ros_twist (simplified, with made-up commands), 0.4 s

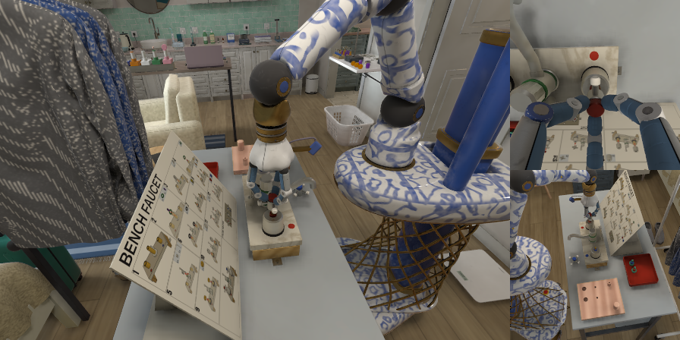R 441 282 167, -1 0 -100, 39 92 0, 17, tips 0 -16 146, 15 9 146, -14 8 146. Base. Camera 446 729 536, 6 -83 -56, -100 -4 -4

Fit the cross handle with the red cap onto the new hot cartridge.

twist: {linear: {x: -0.002, y: -0.001, z: -0.026}, angular: {x: 0.00, y: 0.00, z: 0.00}}
gripper: {position: 0.002}
thumb: {thumb_x: 0.000, thumb_y: 0.000, thumb_z: 0.000}
index: {index_x: 0.000, index_y: 0.000, index_z: 0.000}
middle: {middle_x: 0.000, middle_y: 0.000, middle_z: 0.000}
cmd_vel: {linear: {x: 0.000, y: 0.000}, angular: {z: 0.000}}
